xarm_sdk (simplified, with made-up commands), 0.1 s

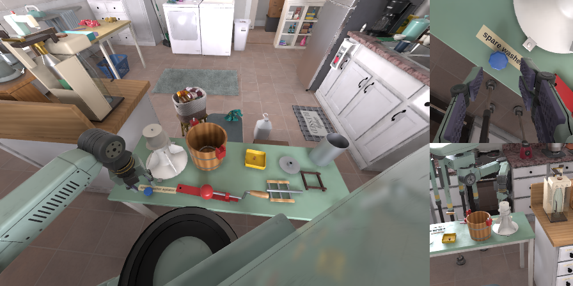R 536 111 704, 2 0 -100, 11 -99 0, 49. Base. Camera 224 -34 1219, 56 -28 -78, -45 -90 0
arm.set_servo_cartesian([535.6, 111.3, 704.2, 179.9, -1.4, 6.6])
arm.set_gripper_position(348)
base.move(0.0, 0.0, 0.0)

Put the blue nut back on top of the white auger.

arm.set_servo_cartesian([536.9, 116.2, 680.2, 180.3, -0.3, 6.7])
base.move(0.1, 0.2, 0.0)
